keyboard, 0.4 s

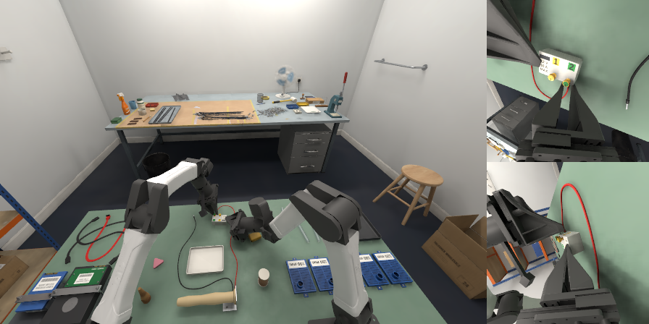R -66 633 515, -88 41 24, 40 91 -10, 0. L -124 643 547, 34 94 5, -94 34 1, 14. Camera 664, 0 56 83, 100 0 0

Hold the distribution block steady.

L> a1 r6
